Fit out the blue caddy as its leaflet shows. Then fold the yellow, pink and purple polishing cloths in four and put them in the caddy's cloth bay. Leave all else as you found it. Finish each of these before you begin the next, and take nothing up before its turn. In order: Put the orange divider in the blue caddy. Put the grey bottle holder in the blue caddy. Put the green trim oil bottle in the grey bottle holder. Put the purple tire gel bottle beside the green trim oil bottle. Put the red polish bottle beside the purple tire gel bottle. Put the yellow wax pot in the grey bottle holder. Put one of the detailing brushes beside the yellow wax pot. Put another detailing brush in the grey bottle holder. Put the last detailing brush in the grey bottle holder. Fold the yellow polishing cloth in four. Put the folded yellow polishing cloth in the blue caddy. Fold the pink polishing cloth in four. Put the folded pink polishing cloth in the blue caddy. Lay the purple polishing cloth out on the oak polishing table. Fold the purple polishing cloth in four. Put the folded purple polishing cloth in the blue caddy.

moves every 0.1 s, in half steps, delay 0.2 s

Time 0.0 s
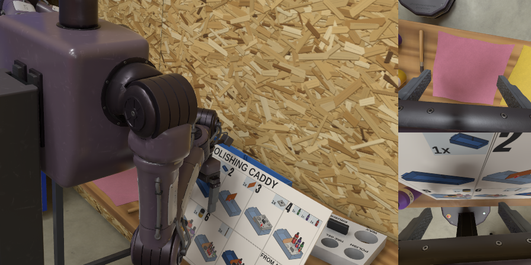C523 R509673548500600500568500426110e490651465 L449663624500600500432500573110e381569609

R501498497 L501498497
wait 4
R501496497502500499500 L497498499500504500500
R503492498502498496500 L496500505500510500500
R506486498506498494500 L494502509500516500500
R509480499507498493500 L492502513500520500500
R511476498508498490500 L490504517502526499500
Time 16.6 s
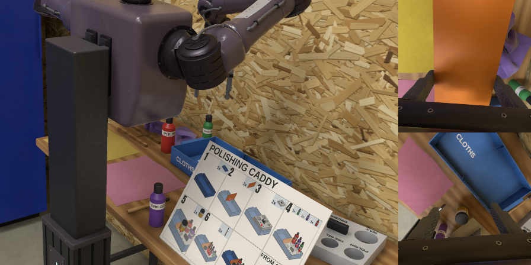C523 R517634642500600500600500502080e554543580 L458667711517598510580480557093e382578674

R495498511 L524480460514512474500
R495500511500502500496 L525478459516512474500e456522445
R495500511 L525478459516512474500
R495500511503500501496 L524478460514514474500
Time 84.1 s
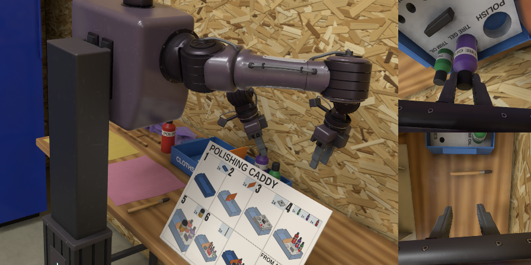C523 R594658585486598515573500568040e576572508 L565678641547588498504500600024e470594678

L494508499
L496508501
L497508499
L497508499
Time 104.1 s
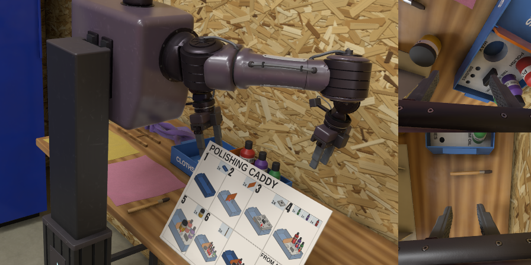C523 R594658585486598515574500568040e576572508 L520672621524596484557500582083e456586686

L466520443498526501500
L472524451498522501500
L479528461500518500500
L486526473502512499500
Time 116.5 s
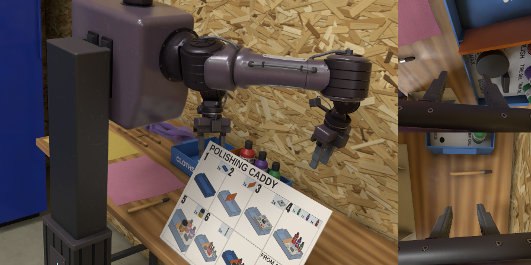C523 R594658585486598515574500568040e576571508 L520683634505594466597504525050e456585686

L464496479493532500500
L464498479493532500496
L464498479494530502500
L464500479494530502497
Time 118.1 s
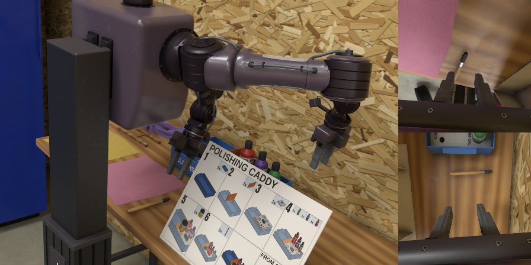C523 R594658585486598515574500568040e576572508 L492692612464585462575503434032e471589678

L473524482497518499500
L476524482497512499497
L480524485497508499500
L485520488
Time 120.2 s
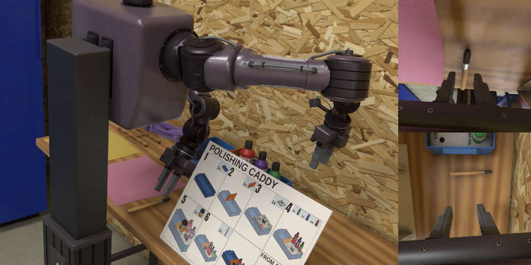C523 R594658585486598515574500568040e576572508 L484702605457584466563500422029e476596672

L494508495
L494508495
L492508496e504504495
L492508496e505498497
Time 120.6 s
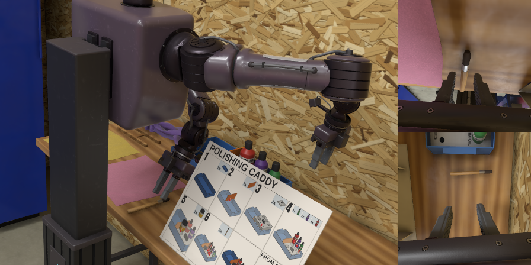C523 R594658585486598515574500568040e576572508 L483704604457584466563500422029e476597671

L494508495
L494508495
L492508496
L492508496
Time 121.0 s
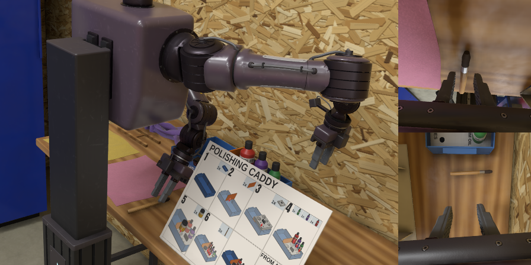C523 R594658585486598515573500568040e576572508 L482706603457584466563500422029e477598670

L493508497
L493508497
L495506496
L496506498
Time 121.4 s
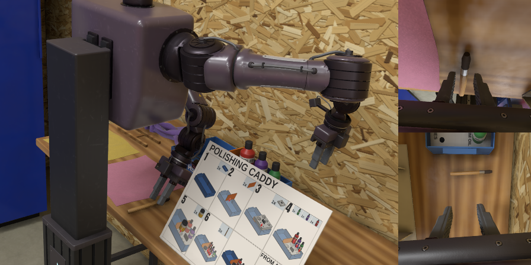C523 R594658585486598515574500568040e576572508 L481708602457584466563501422029e477600670

hold
L496504501
L497504499
L497502499
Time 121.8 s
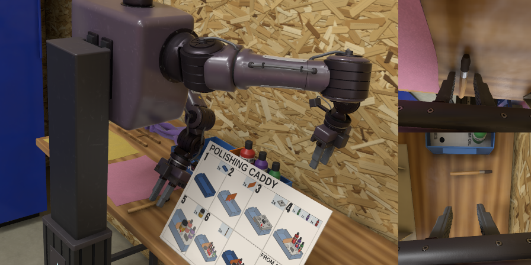C523 R594658585486598515574500568040e576572508 L481709602457584466563501422029e477601670

hold
hold
hold
L497500499500500500494
L497498499500500500471
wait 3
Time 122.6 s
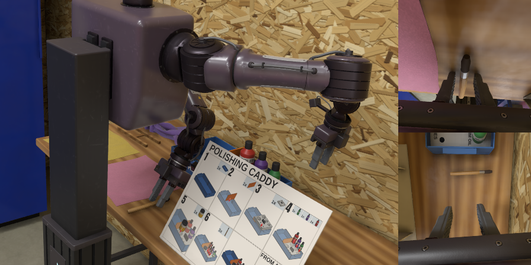C523 R594658585486598515574500568040e576572508 L481709602457584466563500422019e477601670

hold
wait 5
L498492501
L499486503
L501478504499500498500
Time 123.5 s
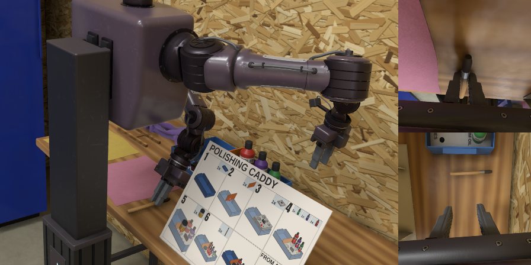C523 R594658585486598515574500568040e576572508 L481709602457584466563500422012e477600670

L503472505501500497500
L507468507501502494500
L512464511502506489500
L515464512503510483500
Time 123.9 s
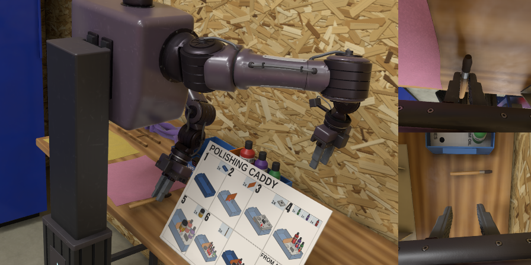C523 R594658585486598515574500568040e576572508 L482704603459585466563500422012e476596672

L521464513503512479500
L522466514504512473500
L526468516506514469500
L526470516506516469500
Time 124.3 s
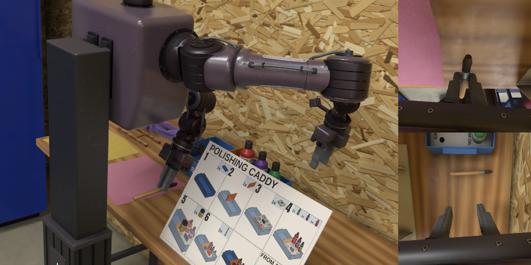C523 R594658585486598515573500568040e576572508 L487696606469590471556493417012e474588676

L527468515505516468500
L527468515505516468500
L527466515506516469500
L527466515506514469500e476466514
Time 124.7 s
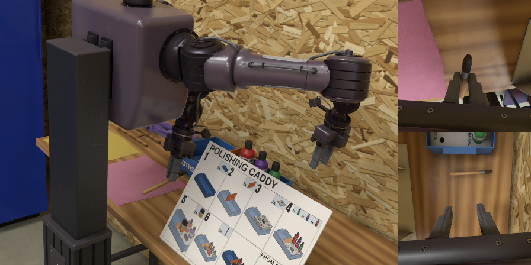C523 R594658585486598515573500568040e576572508 L493689609489597477543484411012e470580679

L527466515505514468500e476468514
L527466515505516468500
L527466515505516468500
L529468514505516468500
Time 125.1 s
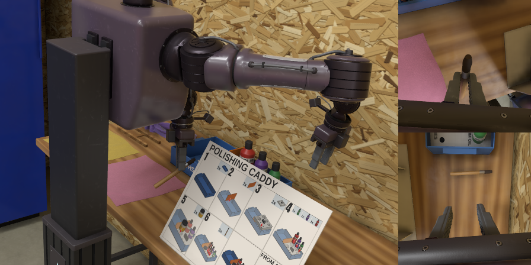C523 R594658585486598515574500568040e576571508 L500681613510598482528480406012e464573682

L529468514506516469500
L533470514506516469500
L539474512505516468500e454510517
L544478511505516468500e449526518
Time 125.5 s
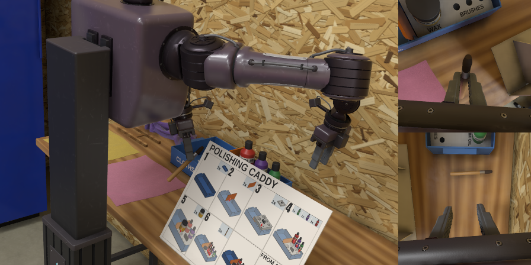C523 R594658585486598515573500568040e576571508 L507674616531594483510479403012e456570686

L546480510503516469500e455528516
L548482511503516469500
L553486510505514468500e467530508
L554488509505514468500e467540508
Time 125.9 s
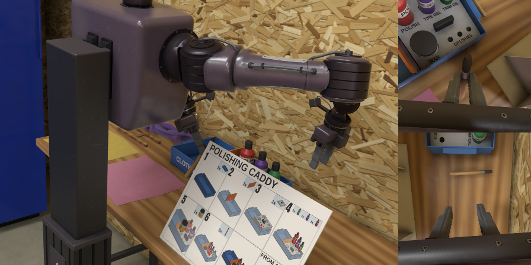C523 R594658585486598515574500568040e576572508 L518669618550584481493482402012e446575689

L553486510506516467500e470536506
L553486510506516467500e476534504
L550486510505516468500e478540500
L543492510503514472500
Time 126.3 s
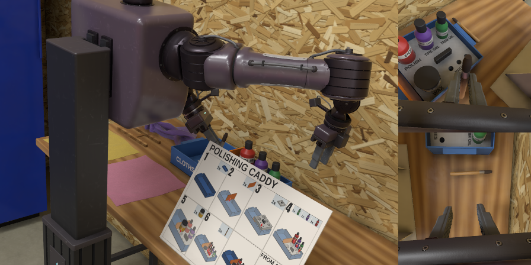C523 R594658585486598515574500568040e576571508 L530667621567571478479490403012e440583690

L534500508503512476500
L524506503503508483500
L514514500502506489500
L507522500
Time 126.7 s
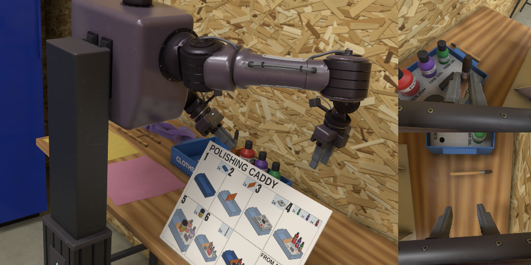C523 R594658585486598515574500568040e576572508 L540666623577557473468498405012e440589690

L500530500
L497528499499500498500
L497522499e499522496
L497516499e497522495
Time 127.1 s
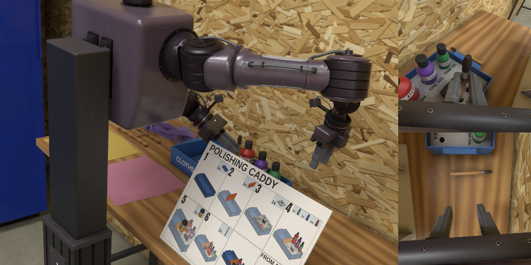C523 R594658585486598515574500568040e576572508 L542672623579555472466500406012e441593688

L496510501e492520496
L496504501
hold
hold
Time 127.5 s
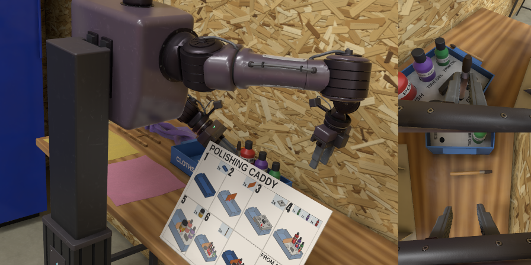C523 R594658585486598515574500568040e576572508 L542675623579555471466499406012e440597688

hold
L498500501
hold
L500502500
L500506500
L497508499
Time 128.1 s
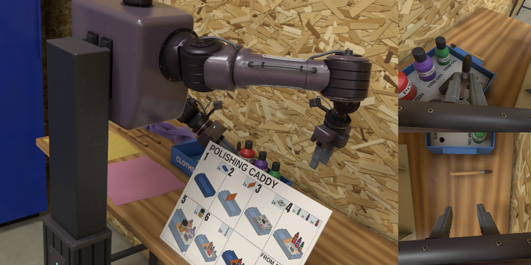C523 R594658585486598515574500568040e576572508 L542675623579555471466499406012e440597688

L497508499
L497510499
L497510499
L496510501
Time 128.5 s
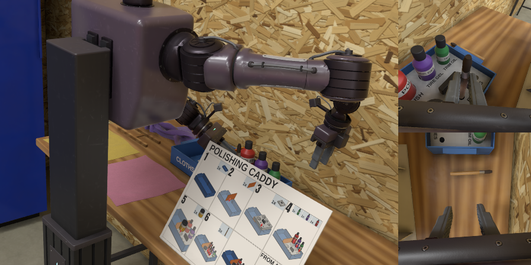C523 R594658585486598515574500568040e576572508 L542677623579554471466499406012e441599687

L497510499
L496510498
L497508499
L497508499
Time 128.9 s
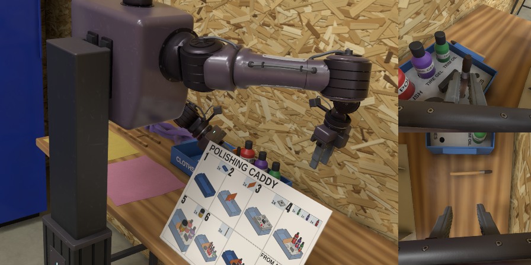C523 R594658585486598515573500568040e576572508 L542680623579555471466499406012e441600687

L497510499
L496510501
L496510501
L497510499
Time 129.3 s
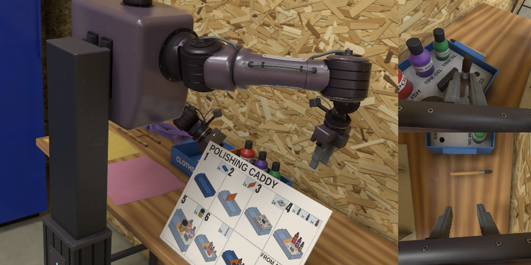C523 R594658585486598515574500568040e576572508 L542682623579555471466499406012e442601686

L498510501
L497510499
L497508499
L497506499
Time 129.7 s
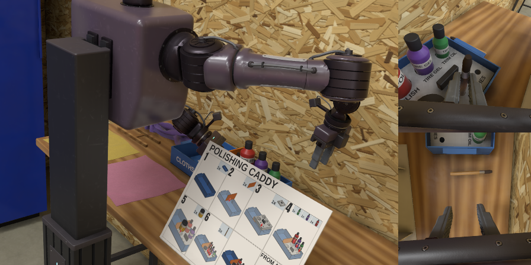C523 R594658585486598515574500568040e576572508 L542685623579555471466499406012e442603686

L497504499
L497498499
hold
hold
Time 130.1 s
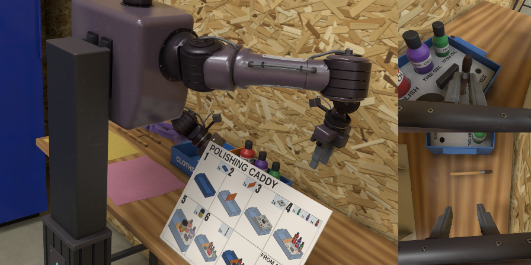C523 R594658585486598515574500568040e576572508 L542686623579554471466500406012e442603685

hold
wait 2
L496500501500500500527
hold
hold
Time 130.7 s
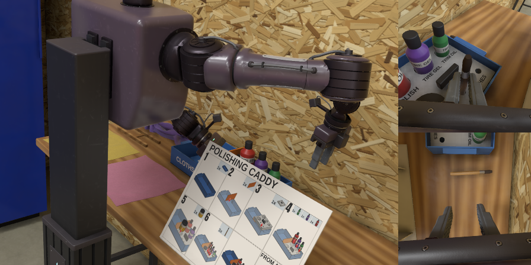C523 R594658585486598515573500568040e576572508 L542686623579555471466499406012e442603685

hold
L497498499
hold
hold
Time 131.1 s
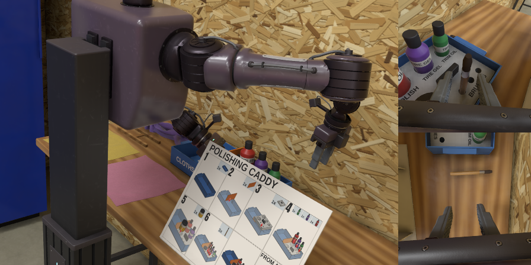C523 R594658585486598515574500568040e576572508 L542686623579555471466499406039e442603685

hold
R497502502500504500500 L492494503
R496506505497510499500 L486490505
R496508508496516501500 L480488506
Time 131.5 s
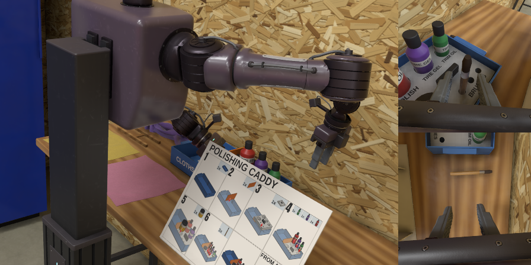C523 R594659585486598515574500567040e576572508 L542685623579555471466499406039e442603686

R495510511494520499500 L474484508500500500504
R495516511494526499500 L467478508500498500500
R495520513493530500497 L457474508502498499512e452488508
R495520513493532500500 L448468509502496499500
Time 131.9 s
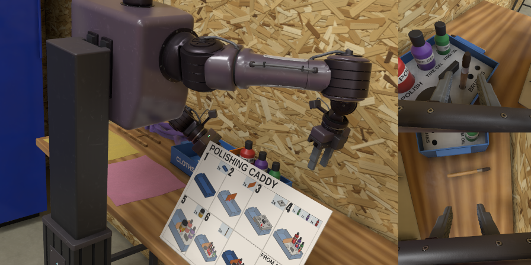C523 R594662588488598514584503554040e577573511 L537682625579555472467499406039e436600687

R494520516493532500500 L442466508499494498514e432486503
R494520516493532500500 L436462505499494498500e420488496
R495520513493532500500 L432462503500492500510e408490490
R495520513493532500500 L436466502500492500500
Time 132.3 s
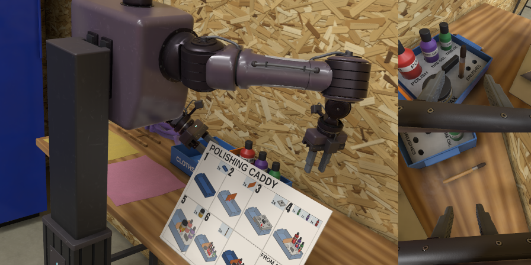C523 R593666591490599511594505535037e579574515 L526676626580554475470500405064e425598688

R495520513491532501500 L446470503500494500505
R496522512491532501500 L460478501500496500500
R497522514492532498497 L473486499500496500500
R497522514492532498500 L486492497
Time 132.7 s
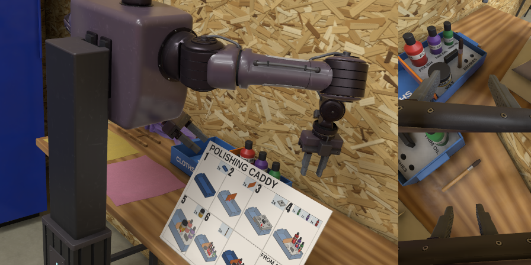C523 R592672594492599506599508507037e580577523 L512668627581555479475500403079e405594685

R495520513493532500500 L494496499
R496520512493532500500
R496520512493532500500
R495520513493530500500e501506540
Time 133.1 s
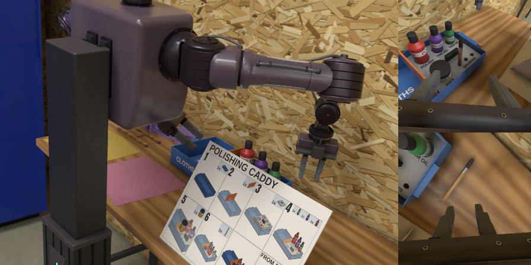C523 R592677598493600501598507481034e581580530 L511667627581555480476500403079e402593684

R493520512493530500500e501508540
R495520513493532500500
R495520513493532500497
R495520513493532500500
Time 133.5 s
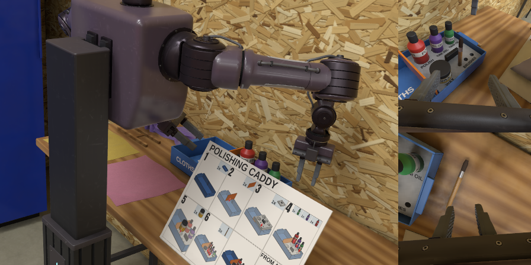C523 R591682601492600497590506458034e581582537 L511667627581555480476500403079e402593684

R495522511493532500500 L499500498
R496522512493530500500
R495522513493528500500
R493524512494524499500
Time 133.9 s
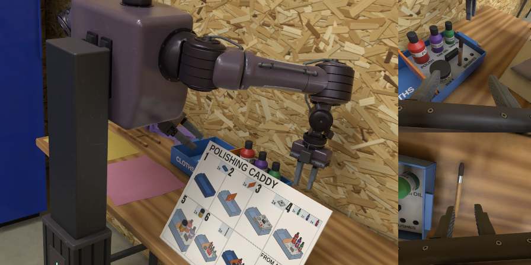C523 R590687604491599493577503437031e580586544 L511667628581555480476500403079e402593684

R494530509496518501500
R496534508497514499500
R495534506497508499500
R496532505500504500500
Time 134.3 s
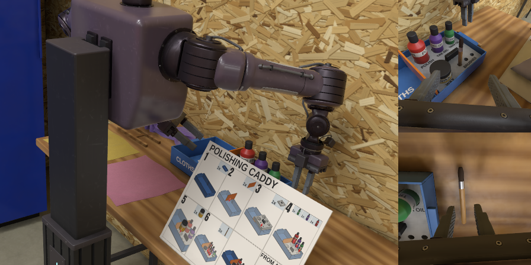C523 R590693607490599491568500426031e578590549 L511667628581555480476500403079e402593684

R496528505
R497522502
R497514499
R499506498
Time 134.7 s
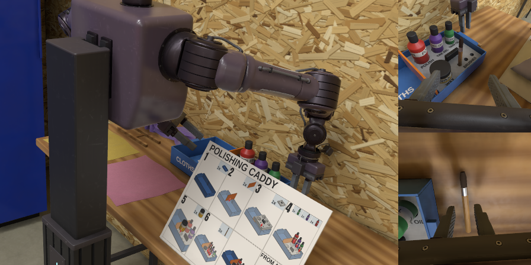C523 R589700608489599491565500424031e576595553 L511667628581555480476500403079e402593684

hold
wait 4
L499500496
hold
hold
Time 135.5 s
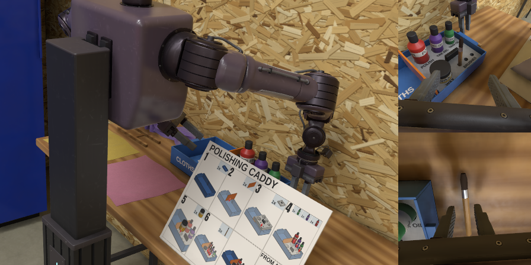C523 R589701608490599491565500424031e576596553 L511667628581555480476500403079e402593684

hold
R499504498
R499512496500500500497
R499518496
R499522496
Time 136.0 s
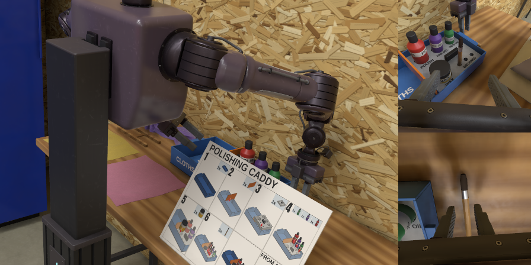C523 R589702608490599491565500424031e576596554 L511667627581555480476500403079e403593684

R501522497
R501520497
R499516496
R498510497
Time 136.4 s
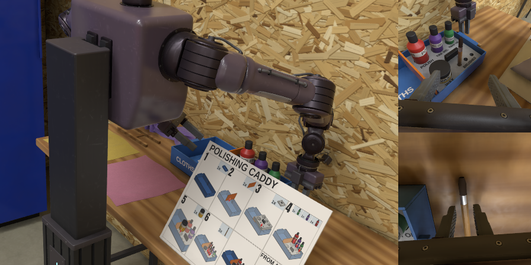C523 R590708608489599491565500424028e574599555 L511667627581555480476500403079e403593684

R499506498
R499504498
R499502498
hold
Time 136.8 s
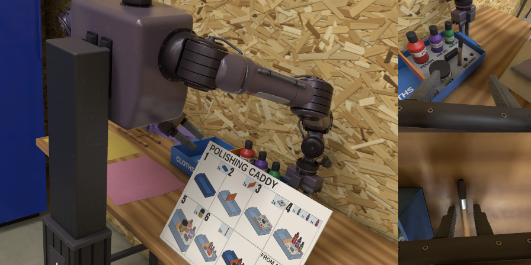C523 R590710608489599491565500424028e574600556 L511667627581555480476500403079e403593684

hold
R498498497500500500472
hold
hold
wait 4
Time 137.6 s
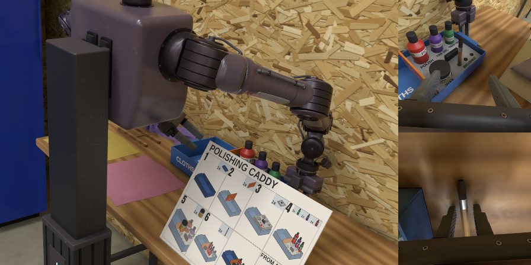C523 R589710608489599491565500424023e573601556 L511667627581555480476500403079e403593684

hold
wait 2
R499492498
R499486496e502488503
R499478496
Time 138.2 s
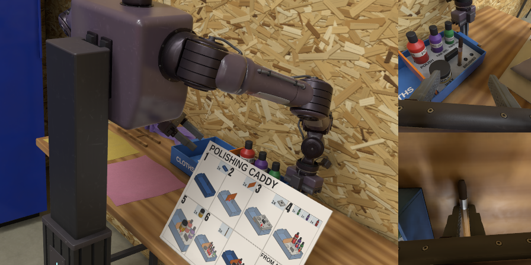C523 R590709608489599491565500424013e574600556 L511667627581555480476500403079e403593684

R498470494
R496464493504496499500
R496462493507494500500
R496464493513490501500
